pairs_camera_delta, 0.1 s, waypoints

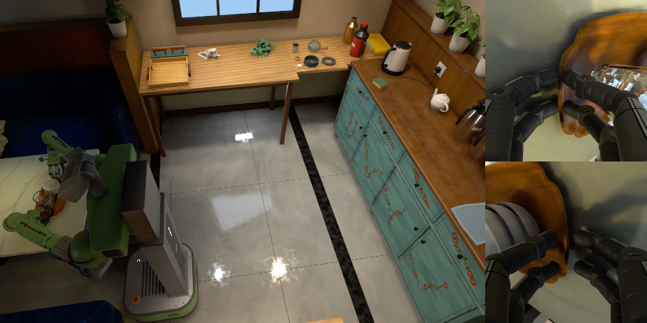R -1130 101 1902, 6 96 26, -8 -26 96, 14, tips 19 -15 146, 18 15 146, -18 16 146, -18 -15 146. L -1115 310 1741, -6 7 100, -8 -99 6, 0, tips 18 3 144, 18 -14 145, -18 -13 145, -18 3 144. Base. Camera 2312, 0 -63 -77

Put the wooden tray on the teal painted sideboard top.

R: position x=+0 y=+10 z=+1 rotation rx=+0.2 ry=+0.1 rz=+0.2 grip=+1 thumb thumb_x=+0 thumb_y=+0 thumb_z=+0 index index_x=+0 index_y=+0 index_z=+0 middle middle_x=+0 middle_y=+0 middle_z=+0 ring ring_x=+0 ring_y=+1 ring_z=+0 | L: position x=+0 y=+0 z=+0 rotation rx=-0.1 ry=+0.0 rz=+0.0 grip=-1 thumb thumb_x=+0 thumb_y=-16 thumb_z=-9 index index_x=+0 index_y=+28 index_z=-15 middle middle_x=+0 middle_y=+29 middle_z=-15 ring ring_x=+0 ring_y=-26 ring_z=-17 | base forward=+0 left=+0 turn_left=+0.0
